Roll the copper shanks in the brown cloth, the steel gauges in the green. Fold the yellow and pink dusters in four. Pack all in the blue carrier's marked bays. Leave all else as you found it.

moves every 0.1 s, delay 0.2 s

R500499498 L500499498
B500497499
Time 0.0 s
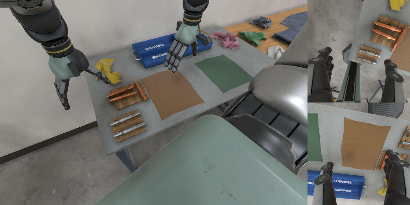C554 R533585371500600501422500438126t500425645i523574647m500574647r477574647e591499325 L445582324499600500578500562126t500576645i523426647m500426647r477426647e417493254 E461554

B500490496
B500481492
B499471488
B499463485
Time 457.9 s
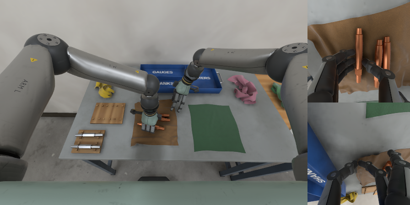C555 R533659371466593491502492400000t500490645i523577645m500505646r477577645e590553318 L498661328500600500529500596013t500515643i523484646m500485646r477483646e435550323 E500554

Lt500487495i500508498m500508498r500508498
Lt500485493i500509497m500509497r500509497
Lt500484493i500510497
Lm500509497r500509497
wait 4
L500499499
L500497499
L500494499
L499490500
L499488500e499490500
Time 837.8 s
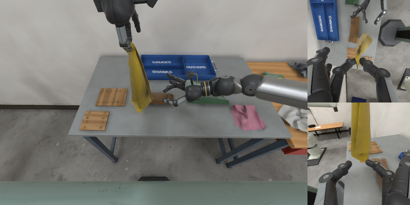C555 R516611341408537513514501599033t500474645i523602629m500525647r477602630e635558280 L482556348506599516498516401000t500510645i523423645m500494648r477422645e419485290 E500554

R497498492501507499500 L499499499499492499500e501508508
R497498492501507499500 L499499499499493499500e498514514
R497499493500506500500 L498499500499495499500e498513513
R498499495499504500500 L498499501499497499500
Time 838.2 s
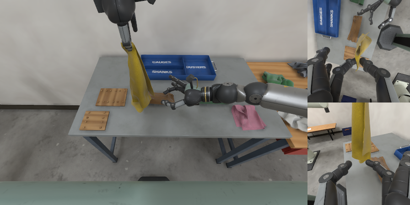C555 R516611338410537524526500597033t500474645i523602629m500525647r477602630e637559276 L482556348505599515513514402000t500510645i523423645m500494648r477422645e419487292 E500554

R498499496500503500500 L498499500500498500500
R498498497 L498498499500499500500
hold
hold
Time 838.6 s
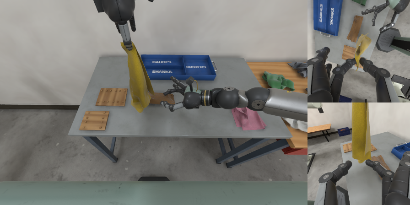C555 R515610336412537531533500594033t500474645i523602629m500525647r477602630e638559274 L482556349505599514519513403000t500510645i523423645m500494648r477422645e419490295 E500554

hold
hold
hold
hold
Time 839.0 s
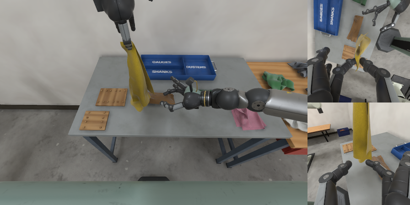C555 R515610336413537531533500594033t500474645i523602629m500525647r477602630e638559274 L482555349505599514519513403000t500510645i523423645m500494648r477422645e419490295 E500554

hold
hold
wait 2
L499499499500499500500
hold
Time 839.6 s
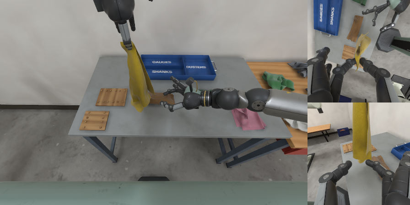C555 R515610336413537531533500594033t500474645i523602629m500525647r477602630e638559274 L482555349505599514519513403000t500510645i523423645m500494648r477422645e419490295 E500554

hold
hold
hold
hold
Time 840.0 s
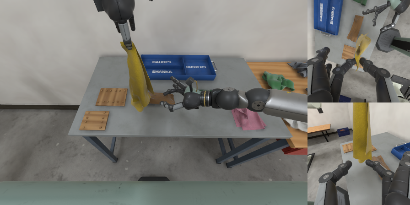C555 R515610336413537531533500594033t500474645i523602629m500525647r477602630e638559274 L482555349505599514520513403000t500510645i523423645m500494648r477422645e419490295 E500554

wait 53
R498499501500502500500
R496498504500504500500t500499500m500501500
R494498508500506499500
R492498511500508499500
R491498512500507500500e493501513
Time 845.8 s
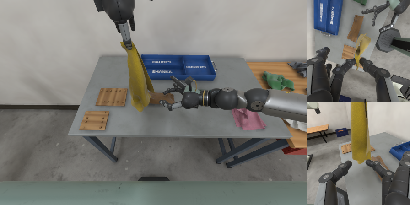C555 R514610338414537535537500593034t500473645i523602629m500525647r477602630e638560274 L482555349505599514520513403000t500510645i523423645m500494648r477422645e419490295 E500554

R491498511500505500500e492500514
R490500510e492501514
R489501509e491504514
R488504508e490504515
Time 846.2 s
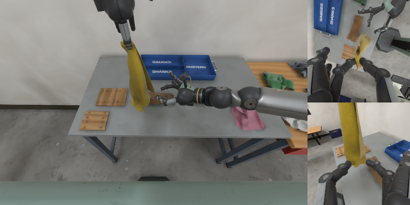C555 R511610344417538542545500589035t500473645i523602629m500526647r477602630e635560279 L482555349505599514520513403000t500510645i523423645m500494648r477422645e419489295 E500554

R486506507
R486506507
R487505506
R490504505
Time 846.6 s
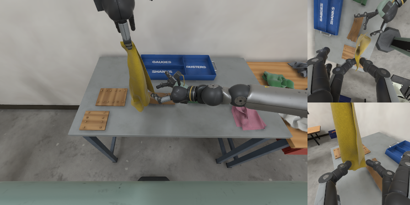C555 R506612348417538542545500589035t500473645i523602629m500526647r477602630e631562285 L482555349505599514520513403000t500510645i523423645m500494648r477422645e419489295 E500554

R493503502
R497502500
hold
hold
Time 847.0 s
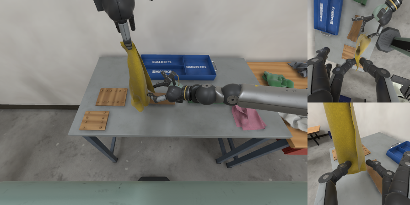C555 R502614350417538542545500589035t500473645i523602629m500526647r477602630e628564289 L482555349505599514520513403000t500510645i523423645m500494648r477422645e419489295 E500554

hold
hold
R499499499
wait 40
Rt500501500m500498500
Rm500497499
Rt500505499i500499501m500491498r500499501
R500499499t500502500i500500499m500497500r500500499
Rt500501500
Rt500506499i500499500m500493498r500499500
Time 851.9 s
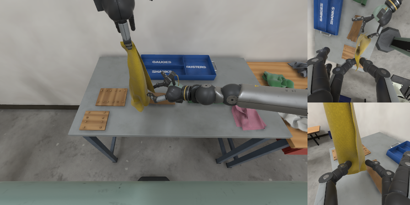C555 R502614350418538542545500589031t500474645i523602629m500522646r477602630e628564290 L482555349505599514520513403000t500510645i523423645m500494648r477422645e419489295 E500554

Rt500502500i500502498m500499500r500503497
Rt500504500m500498500r500504496
Rt500501500m500498500
Rt500499501m500501501
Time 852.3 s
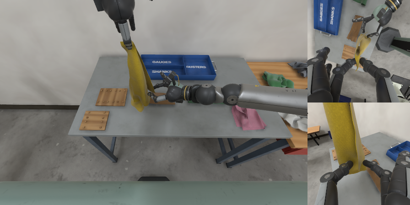C555 R502614350418538542545500589021t500478644i523598633m500517645r477598633e628564290 L482555349505599514520513403000t500510645i523423645m500494648r477422645e419489295 E500554

Rt500499500i500504496
Rt500505499i500503498m500493498r500503497
Rt500501500i500504496m500499500r500504496
R500499499t500503500m500498500r500505496
Rt500501500i500502498m500499500
Rt500506498i500498502m500491497r500502498
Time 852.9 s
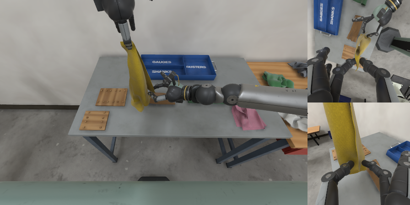C555 R502614350418538542545500589016t500480644i523600631m500514645r477597634e628564290 L482555349505599514520513403000t500510645i523423645m500494648r477422645e419489295 E500554

Rt500501501i500501500m500500501r500503497
Rt500501500m500499500r500502498
Rt500505499i500498502m500493498r500501499
Rt500501501i500500499m500500501r500504497
